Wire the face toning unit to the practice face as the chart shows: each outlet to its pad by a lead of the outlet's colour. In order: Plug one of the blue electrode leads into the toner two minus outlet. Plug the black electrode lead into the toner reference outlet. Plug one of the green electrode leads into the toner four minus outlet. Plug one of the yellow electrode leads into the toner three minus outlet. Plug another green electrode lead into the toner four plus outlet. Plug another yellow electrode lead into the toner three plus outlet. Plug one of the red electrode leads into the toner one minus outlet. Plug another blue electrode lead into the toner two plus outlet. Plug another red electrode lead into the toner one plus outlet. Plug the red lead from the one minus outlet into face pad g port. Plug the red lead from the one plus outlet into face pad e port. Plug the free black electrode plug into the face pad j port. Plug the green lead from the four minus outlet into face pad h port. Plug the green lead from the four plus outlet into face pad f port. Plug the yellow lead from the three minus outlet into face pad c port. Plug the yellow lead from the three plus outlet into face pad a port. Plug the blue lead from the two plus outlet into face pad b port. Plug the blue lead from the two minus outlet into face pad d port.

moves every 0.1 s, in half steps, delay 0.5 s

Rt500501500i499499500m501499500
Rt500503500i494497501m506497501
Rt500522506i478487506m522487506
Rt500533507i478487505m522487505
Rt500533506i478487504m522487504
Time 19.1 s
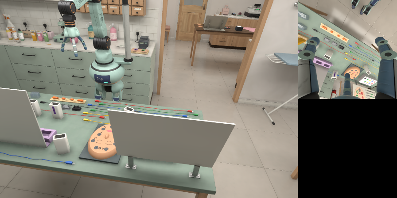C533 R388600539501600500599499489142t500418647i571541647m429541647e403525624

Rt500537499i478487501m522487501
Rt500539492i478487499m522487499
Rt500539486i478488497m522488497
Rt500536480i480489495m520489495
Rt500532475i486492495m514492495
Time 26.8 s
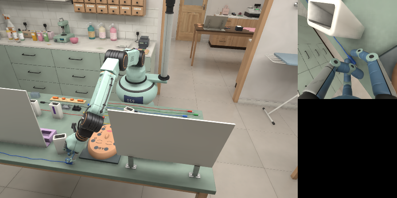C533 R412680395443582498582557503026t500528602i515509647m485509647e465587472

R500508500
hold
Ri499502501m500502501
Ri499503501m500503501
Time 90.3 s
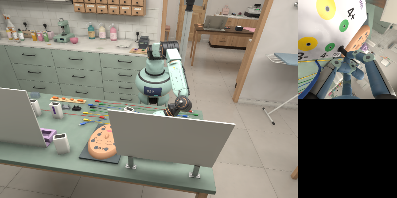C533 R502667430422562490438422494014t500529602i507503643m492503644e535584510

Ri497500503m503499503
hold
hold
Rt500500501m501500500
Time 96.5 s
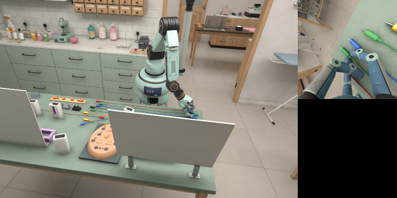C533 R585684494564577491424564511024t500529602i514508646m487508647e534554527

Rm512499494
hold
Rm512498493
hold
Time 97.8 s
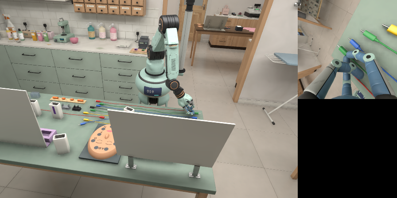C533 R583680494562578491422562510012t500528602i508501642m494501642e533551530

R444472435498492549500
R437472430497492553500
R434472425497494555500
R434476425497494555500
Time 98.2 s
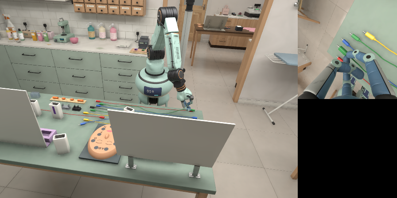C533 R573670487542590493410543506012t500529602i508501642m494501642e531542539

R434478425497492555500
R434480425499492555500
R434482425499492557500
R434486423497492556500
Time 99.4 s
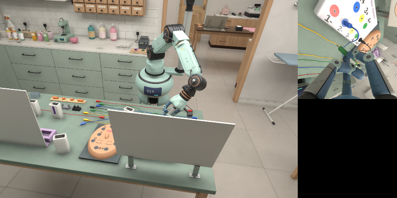C533 R531655443442581489420441491012t500529602i508501642m494501642e542565521

R495512497499498504500
R496510499
hold
hold
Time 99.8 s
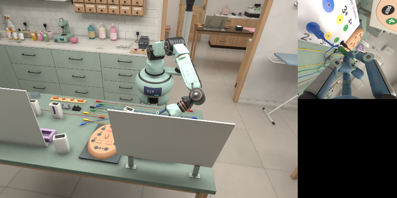C533 R517657430420558485443419488012t500528602i508501642m494501642e543580513

hold
R496494499502484500500
R492488500502468500500
R489492504502460500500
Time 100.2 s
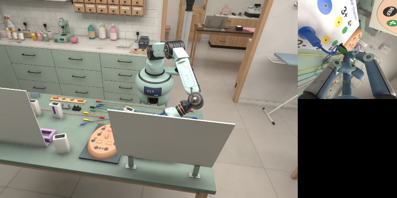C533 R515660428419556484446417488012t500529602i507501642m494501642e543583511

R489500504504458501500
R491506502504462501500
R493508503504470501500
R495508503502480500500
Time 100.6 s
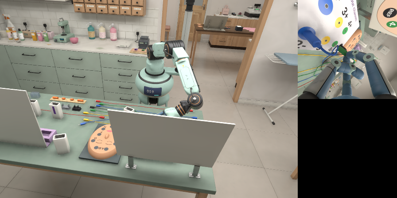C533 R515660428419556480447417485012t500529602i507501642m494501642e542581512

R500506502
R500504500500498500500
R500502498
hold
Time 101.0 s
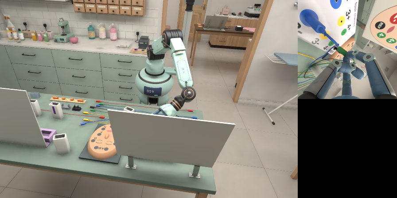C533 R513659428428556459454417468012t500529602i507501642m494501642e538568518

hold
hold
R499502504495500495500
R497506505489500492500
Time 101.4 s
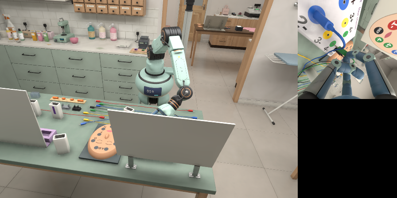C533 R512660428432556453457417464012t500529602i507501642m494501642e537566519

R491510504491500494500
R487512502
R488512500
R490510500
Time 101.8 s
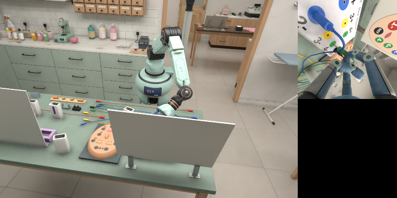C533 R512661428432556453458417464012t500528602i507501642m494501642e537566519

R494508501
R498506500
R506504501
R509504504
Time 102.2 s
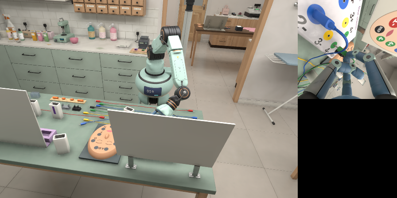C533 R511662429434556450454417468012t500529602i507501642m494501642e536565519

R513502507
R513502507
hold
hold
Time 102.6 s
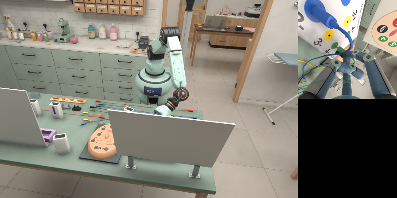C533 R509664429434556450454417468012t500529602i507502642m494501642e535566518

hold
R502508500
R504514501
R506520501
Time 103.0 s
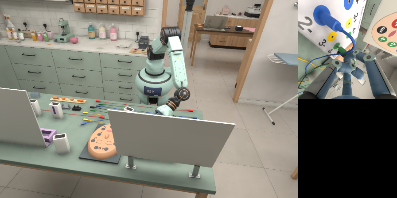C533 R512664430434556450454417468012t500529602i507503642m494502642e536566519

R506522501
R505524503
R506524501t500500499i489494493m512491491
R498520500m512489491
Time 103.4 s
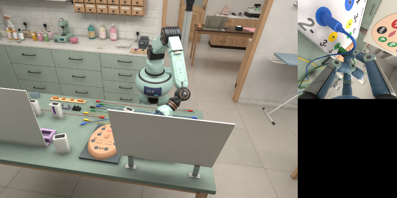C533 R512665430434556450454417468013t500529602i508503643m494503642e537566519

R490510498
R491498496
R495488495
R497488495
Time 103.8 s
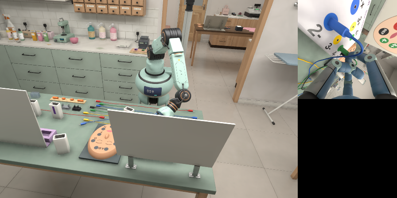C533 R513667431433555450455417469016t500528602i508507644m494507643e538568518

hold
hold
Rt500500501
Ri509505502m493504502
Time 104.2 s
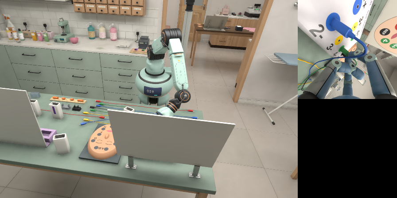C533 R512668431434555450455417468014t500529601i508505643m494504643e537568518

Rt500499500i511506501m489506501
Rt500500499i509505500m491506500
Ri510507502m489508502
Ri502504503m496505503
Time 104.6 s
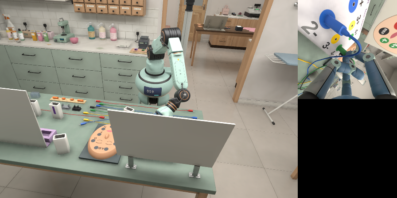C533 R512666430434556450454417468012t500529601i508500642m494499642e537567518

Ri499503504m500503504
Rt500500501
Ri497500501m503500501
hold
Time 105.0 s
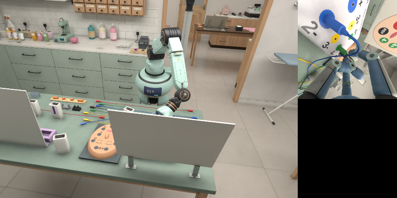C533 R512666430434556450454417468023t500528602i516504642m486503642e537567518

Ri498500500
hold
hold
R514488511501500494500
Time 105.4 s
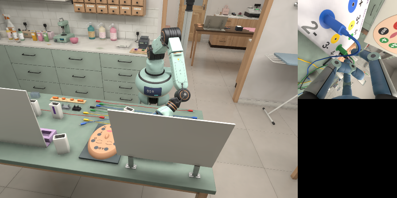C533 R512666430434556450454417468028t500529601i517509646m483508646e537567518

R532476525504504489500
R543470537507510475500
R547476542512514460500
R545484542514516452500
R545494542514516450500
R543500539514516450500
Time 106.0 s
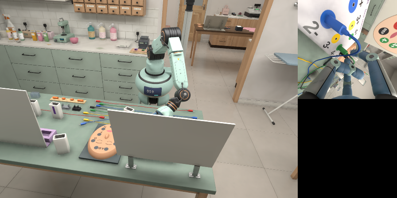C533 R513665431435557450453418468026t500529602i515509646m485508646e537566519

R543504541517518448500
R543508541517518448500
R541512541515516448500
R541512541515516446500
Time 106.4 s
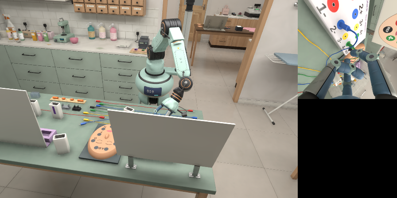C533 R522661439445572458435432468026t500528602i515509646m485508646e536555527

R541514541515518446500
R541518541515518448500
R539520539515516448500
R539524539515516448500
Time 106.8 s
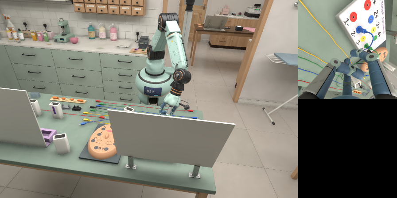C533 R533662449475593474409468473026t500529602i515509646m485508646e532549532

R541526539515516448500
R539530537515516446500
R538532532515516448500
R534536525511514457500
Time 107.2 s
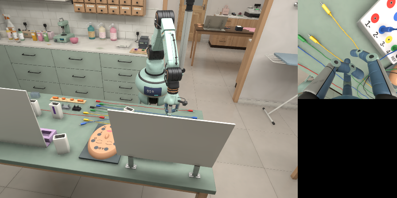C533 R543665458509598484401506484026t500529602i515509646m485508646e527547533

R529538520509512467500
R520532512506508479500
R513524505
R506516501
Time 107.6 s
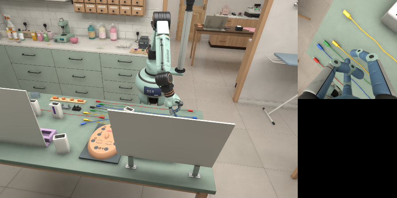C533 R552669466539592491408539496026t500528602i515509646m485508646e522549531

R504508501498500498500
R502504500
R500502500500500500500
hold
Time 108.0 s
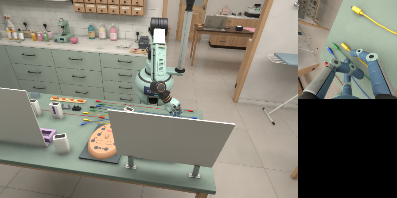C533 R560677471563577492423563509026t500529602i515509646m485508646e519556524

hold
R514514501
R526526501500502500500
R527528499
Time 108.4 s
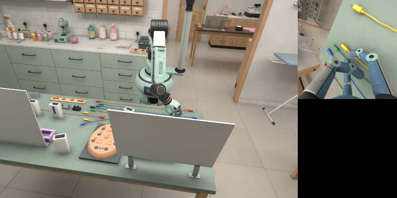C533 R561679471564576492424565509026t500528602i515509646m485508646e519558523

R519522498
hold
Ri501502501m500502501
R502504500i502504502m499504502
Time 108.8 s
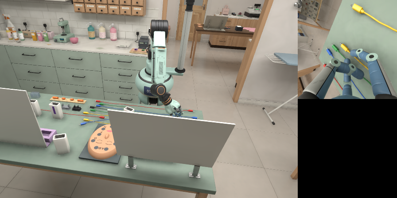C533 R562681471564576492424564509026t500529602i515509646m485508646e520558522

Ri503506503m498506503
Ri491498500m510498500
Ri482492491m518493491
Ri483493491m516493491
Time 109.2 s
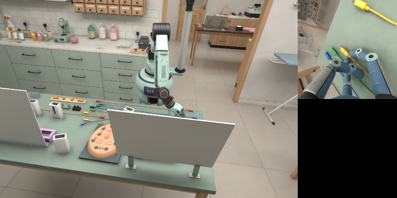C533 R566685471564577492424564510024t500528602i514507645m486507645e522561520

Ri489496493m510497494
Ri491500496m508501496
hold
Rm508501497
hold
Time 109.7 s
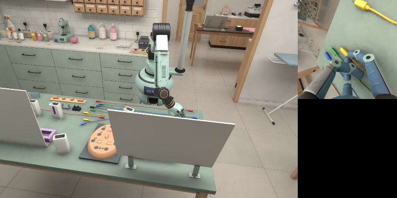C533 R566685471564577491424564510014t500528602i508503645m492503645e522562520

hold
hold
R492478498497498504500
R484454497494494511500
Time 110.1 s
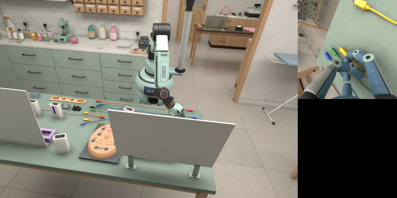C533 R566685471564577491424564510014t500528602i508503644m492503644e522562520

R477444491487486522500
R474444487483478533500
R471448480480474539500
R471456474477474540500
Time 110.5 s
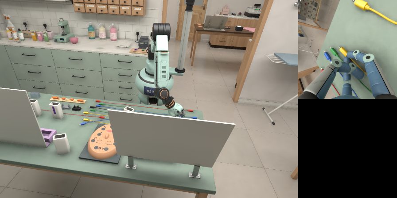C533 R566685471564577491424564510014t500529602i508503644m492504644e522562520

R468464469477474542500
R466468467477474542500
R466470467475474542500
R466472465475474542500
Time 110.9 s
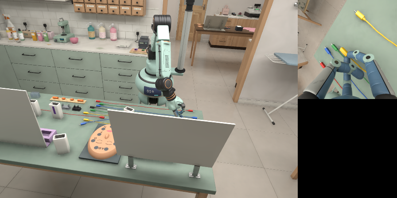C533 R561673469550586490413549494014t500529602i507503644m492504644e523552528

R466476465477474542500
R467480463477474542500
R465482462475474542500
R465482462475474542500
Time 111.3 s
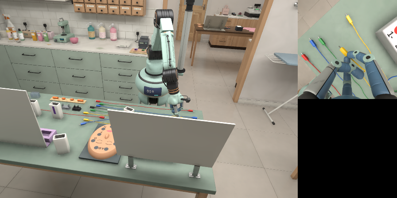C533 R553666462525595481406518470014t500528602i507503644m492504644e526546535

R465482462477474542500
R465486462477474542500
R463488460475474542500
R464490458475474542500
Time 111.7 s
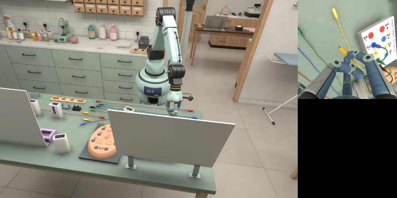C533 R544661454501594467414484451014t500529602i507503644m492504644e529543538

R463496460475474542500
R463502460476476540500
R467510461479480532500
R474520466485484525500
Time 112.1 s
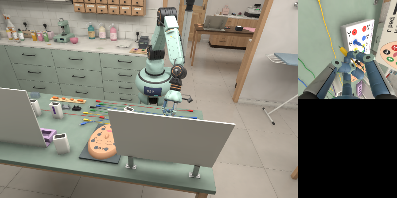C533 R536657445481585450435451442014t500528602i507504644m492504644e530543538

R484522478491490516500
R490520488494494507500
R495514495
R498510498
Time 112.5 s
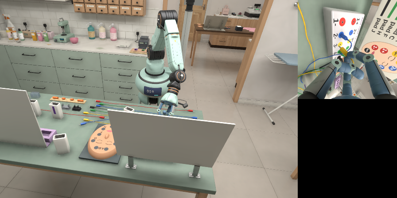C533 R529655437471569434461429442014t500529602i507504644m492504644e531547534

hold
hold
hold
hold
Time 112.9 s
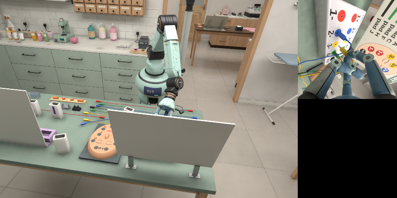C533 R524660431469560426476420445014t500529602i507504644m492504644e531552529

R496504499506502499500
R495506497513500498500
R491510494509500498500
R487514493
R486514491
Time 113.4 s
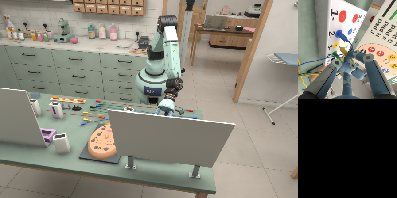C533 R524660431469560426476420445014t500529602i507504644m492504644e531553528

R489512492
R495508497
R500506500
R504506503
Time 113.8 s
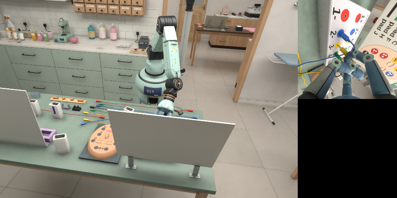C533 R523662430469564430474423441014t500529602i507504644m492504644e530553527

R505504503
hold
hold
hold
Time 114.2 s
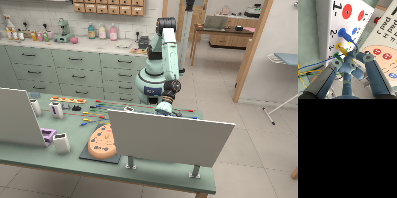C533 R521664429469564430474423441014t500528602i507504644m492504644e529555526

R502508502
R502514502
R504520503
R503524505
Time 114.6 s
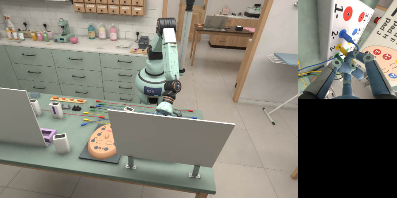C533 R522665430469564430474423441015t500529602i507505644m492504645e530555526

R505524505t500500499
R505524505i492493495m509494495
R498522500m509491495
R491514492
R493500493
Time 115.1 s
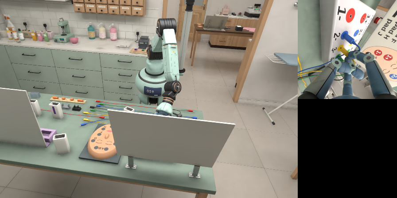C533 R522666430469564429474423442016t500528602i507507645m492507645e530556525

R495490493t500500501m509493495
R499490494i491495495
hold
hold
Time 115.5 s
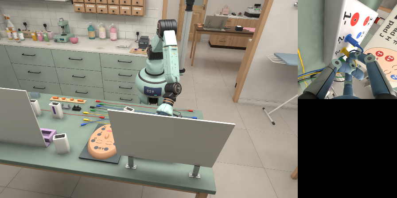C533 R523669431469563429474423442020t500528601i507510645m491510646e531557524

R500498500
Rt500500499
hold
Ri510506500m491505499
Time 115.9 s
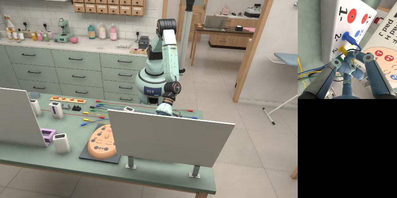C533 R522667430469564430474423441014t500529602i507503644m492503645e530557525

Ri509505499
Ri509505499m491505499
Rt500500501i509505502m493505501
Ri504502503m498502502
Ri501501504m501501503
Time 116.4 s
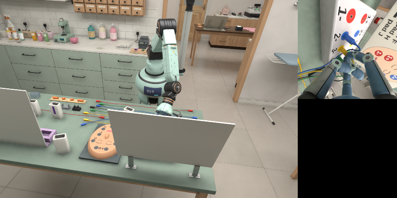C533 R522667430469564430474423441013t500528601i506503643m492502644e530556525

hold
Ri499499502
Rm502500501
hold
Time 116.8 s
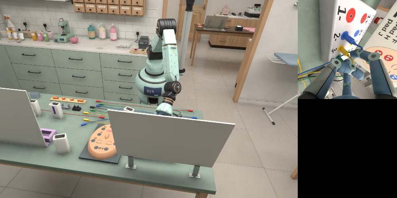C533 R522667430469564430474423441028t500529602i516509643m483508643e530556525

hold
R507488516503502496500
R518474534506506491500
R527468548512514480500
R532472552519522469500
R537480548522526464500
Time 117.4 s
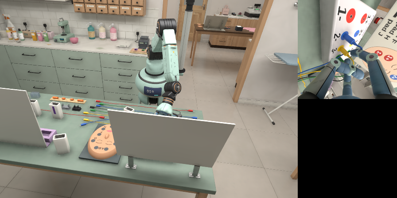C533 R522667430469564430474423441026t500529602i515509646m485509647e530556525

R537488546524526462500
R538496543524526462500
R541498541523526460500
R542504543523526460500
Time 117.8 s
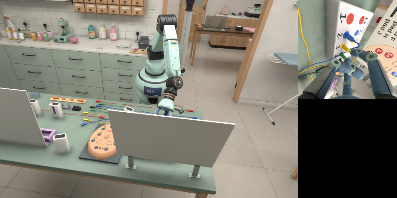C533 R525662436471570434465428439026t500529602i515508647m485509647e530550530

R542506543524526460500
R542510543525528458500
R543512541525528458500
R545516542525528458500
